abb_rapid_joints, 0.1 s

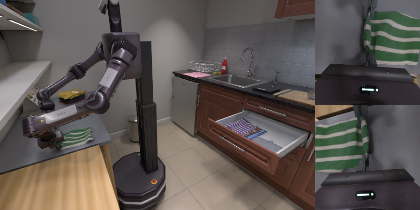R joints 55 16 -77 51 -62 5 26, 509 -1 802, -13 52 -84, 99 2 -14, 8. L joints 38 24 -39 54 -78 -17 7, 499 118 798, -11 -52 -85, -99 -3 14, 6. Torso joints 814. Base. Camera 301 1032 1356, -41 -82 -39, -89 45 -2
T_ROB_R: MoveAbsJ [54.8,15.6,-77.0,50.9,-62.0,4.9,25.9], vmax, fine, tool0;
T_ROB_R: g_MoveTo 7.6;
T_ROB_L: MoveAbsJ [37.6,23.5,-39.2,53.7,-77.9,-17.0,7.0], vmax, fine, tool0;
T_ROB_L: g_MoveTo 5.8;
Set_torso [814.3];
Set_base [0.0,0.0,0.0];

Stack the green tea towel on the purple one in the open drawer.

T_ROB_R: MoveAbsJ [53.4,19.4,-76.3,59.0,-60.8,1.1,27.4], vmax, fine, tool0;
T_ROB_R: g_MoveTo 4.0;
T_ROB_L: MoveAbsJ [35.1,27.5,-40.9,62.6,-75.8,-15.5,11.2], vmax, fine, tool0;
T_ROB_L: g_MoveTo 0.0;
Set_torso [812.7];
Set_base [-0.1,-0.1,0.0];
